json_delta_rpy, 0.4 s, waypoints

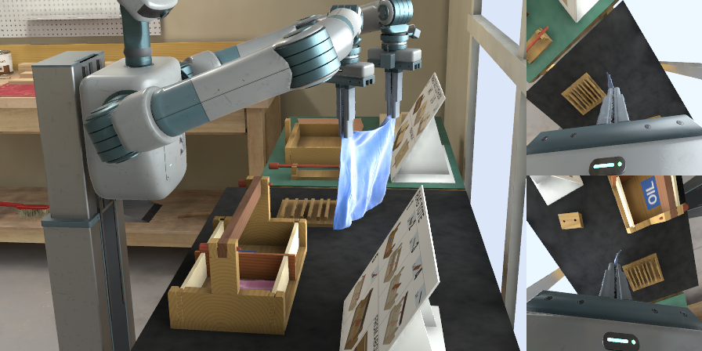R 530 53 1109, 1 1 -100, -84 54 0, 2. L 644 248 1109, 0 0 -100, 87 -49 0, 2. Base. Camera 597 -1639 1559, -15 94 -31, 99 15 -3

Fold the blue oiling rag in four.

{"right": {"position": {"x": -11.3, "y": -20.9, "z": -2.0}, "rotation": {"roll": -0.5, "pitch": 0.2, "yaw": 2.2}, "grip": 0.00}, "left": {"position": {"x": -11.3, "y": -17.9, "z": -1.2}, "rotation": {"roll": -0.4, "pitch": 0.3, "yaw": -0.5}, "grip": 0.00}, "base": {"forward": 0.3, "left": 0.1, "turn_left": 0.0}}
